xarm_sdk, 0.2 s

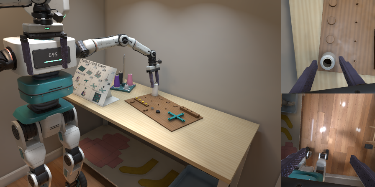R 410 -162 458, 0 0 -100, 0 -100 0, 128. L 261 807 103, 26 0 -97, 0 -100 0, 62. Base. Camera 1169 -541 701, -57 72 -39, 77 64 6
right.set_servo_cartesian([409.6, -162.1, 457.6, -179.9, 0.0, -0.1])
right.set_gripper_position(850)
left.set_servo_cartesian([261.1, 806.9, 102.7, -180.0, -14.8, 0.3])
left.set_gripper_position(414)
base.move(0.0, 0.0, 0.0)

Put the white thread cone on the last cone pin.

right.set_servo_cartesian([409.6, -162.0, 457.6, -179.9, 0.0, -0.1])
left.set_servo_cartesian([261.4, 806.9, 100.3, -180.0, -14.9, 0.3])
